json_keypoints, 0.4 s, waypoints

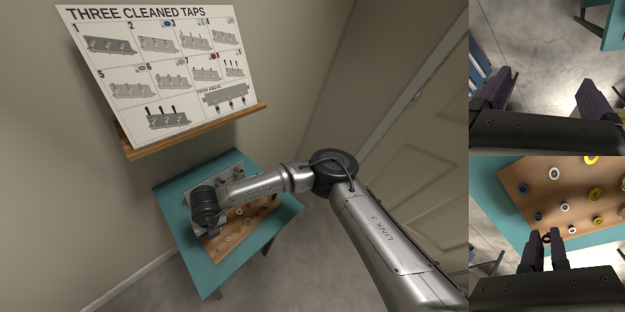R 455 -19 886, 1 1 -100, 16 -99 0, 14. L 356 353 1175, 0 0 -100, 0 -100 0, 94. Base. Head -19 44. Camera 238 -27 1424, 68 -23 -69, -32 -95 0
{"right": {"points": [453.3, -20.0, 1005.7, 452.3, -2.7, 885.8, 457.8, -36.0, 885.7]}, "left": {"points": [356.4, 353.1, 1294.8, 356.5, 296.1, 1174.8, 356.3, 410.1, 1174.8]}, "base": [0.0, 0.0, 0.000], "head": [-0.329, 0.767]}

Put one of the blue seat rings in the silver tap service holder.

{"right": {"points": [536.1, -14.0, 1049.8, 540.0, 2.5, 930.1, 544.2, -27.1, 929.9]}, "left": {"points": [356.4, 353.1, 1294.9, 356.5, 296.1, 1174.9, 356.4, 410.1, 1175.0]}, "base": [0.0, 0.1, 0.000]}
